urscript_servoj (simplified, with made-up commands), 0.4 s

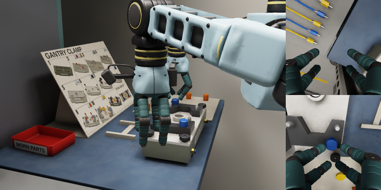R joints 90 43 -85 132 -87 99 -89, 327 -116 110, 1 -8 -100, 100 -3 2, 25, tips 19 -21 129, 19 20 130, -19 11 127, -19 -11 127. L joints 120 90 -106 135 -80 100 -25, 328 318 148, 0 0 -100, 34 -94 0, 52, tips 18 34 131, 19 -34 131, -19 -34 131, -19 34 131. Torso joints 680. Base. Camera 225 847 370, 21 -94 -26, -98 -22 0
right: servoj([1.5778, 0.7471, -1.4768, 2.3082, -1.5183, 1.7241, -1.5483])
right: rq_move(198)
right: set_thumb([0.019, -0.021, 0.129])
right: set_index([0.019, 0.020, 0.130])
right: set_middle([-0.019, 0.011, 0.127])
right: set_ring([-0.019, -0.011, 0.127])
left: servoj([2.1025, 1.5753, -1.8450, 2.3542, -1.3908, 1.7508, -0.4311])
left: rq_move(136)
left: set_thumb([0.018, 0.034, 0.131])
left: set_index([0.019, -0.034, 0.131])
left: set_middle([-0.019, -0.034, 0.131])
left: set_ring([-0.019, 0.034, 0.131])
set_torso([0.680])
set_base([0.000, 0.000, 0.0000])

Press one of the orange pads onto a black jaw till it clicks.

right: servoj([1.5613, 0.9565, -1.4588, 2.1642, -1.5493, 1.7396, -1.8666])
right: rq_move(188)
right: set_thumb([0.019, -0.023, 0.130])
right: set_index([0.019, 0.023, 0.130])
right: set_middle([-0.019, 0.022, 0.131])
right: set_ring([-0.019, -0.023, 0.130])
left: set_ring([-0.019, 0.035, 0.131])
set_base([0.000, 0.000, -0.0002])
